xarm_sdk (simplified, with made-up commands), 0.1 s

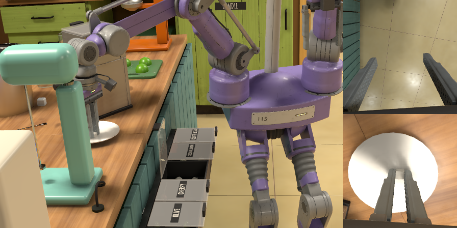R 367 -668 921, 0 0 -100, 77 -64 0, 15. L 413 -15 1123, 0 0 -100, 0 100 0, 80. Camera 1873 -580 1571, -92 9 -38, 12 99 -8
right.set_servo_cartesian([367.0, -667.5, 921.2, 179.9, 0.1, 50.5])
right.set_gripper_position(155)
left.set_servo_cartesian([413.4, -15.4, 1123.0, -180.0, 0.0, -179.9])
left.set_gripper_position(850)

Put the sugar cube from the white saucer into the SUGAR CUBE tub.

right.set_servo_cartesian([368.4, -657.6, 940.2, 179.9, 0.1, 51.0])
right.set_gripper_position(103)
left.set_servo_cartesian([413.4, -15.6, 1123.0, -180.0, 0.0, -179.9])
